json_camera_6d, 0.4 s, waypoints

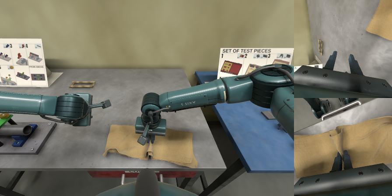R 14 178 541, 0 75 66, -99 -7 8, 7. L -243 56 542, -19 15 97, -1 99 -15, 38. Base. Head 0 41. Camera 1332, 0 -75 -66
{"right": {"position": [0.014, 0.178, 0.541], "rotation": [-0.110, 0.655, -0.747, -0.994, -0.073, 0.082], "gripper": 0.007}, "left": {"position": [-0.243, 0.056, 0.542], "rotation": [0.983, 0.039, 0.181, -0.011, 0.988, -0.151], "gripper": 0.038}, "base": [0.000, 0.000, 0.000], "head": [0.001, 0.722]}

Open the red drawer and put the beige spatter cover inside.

{"right": {"position": [0.013, 0.059, 0.453], "rotation": [-0.072, 0.662, -0.746, -0.997, -0.044, 0.057], "gripper": 0.006}, "left": {"position": [-0.243, 0.055, 0.542], "rotation": [0.983, 0.038, 0.181, -0.011, 0.988, -0.151], "gripper": 0.038}, "base": [0.000, 0.000, 0.000], "head": [0.000, 0.722]}
